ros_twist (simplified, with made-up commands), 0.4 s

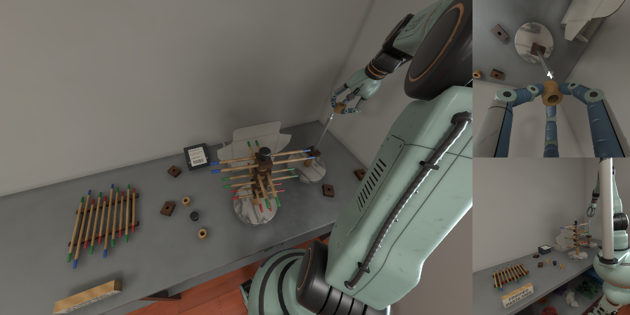R 411 -390 391, 31 -4 -95, 94 -11 31, 28, tips 0 -21 146, 19 11 146, -20 11 146. Base. Head -22 50. Camera 39 182 766, 59 -24 -77, -38 -93 0

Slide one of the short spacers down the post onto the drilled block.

twist: {linear: {x: 0.012, y: 0.026, z: 0.008}, angular: {x: 0.02, y: 0.02, z: 0.02}}
gripper: {position: 0.013}
thumb: {thumb_x: 0.000, thumb_y: 0.000, thumb_z: 0.000}
index: {index_x: 0.000, index_y: 0.000, index_z: 0.000}
middle: {middle_x: 0.000, middle_y: 0.000, middle_z: 0.000}
cmd_vel: {linear: {x: 0.000, y: 0.000}, angular: {z: 0.000}}
head: {pan: 0.00, tilt: 0.00}
